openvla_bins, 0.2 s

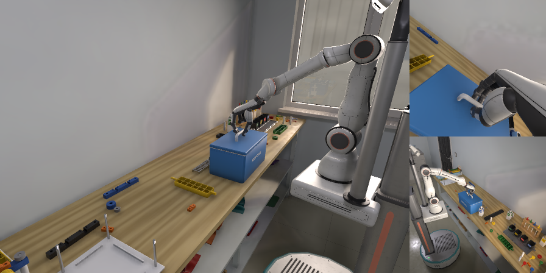R 197 -22 1378, -2 94 35, -86 -20 48, 12, tips 21 51 176, 34 84 177, 9 84 177, -14 61 79, -33 60 72. Base. Camera 666, 2 -94 -35

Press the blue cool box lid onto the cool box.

128 131 129 128 128 128 23 128 128 128 128 128 128 128 128 128 127 128 128 128 128 128 128 128 128
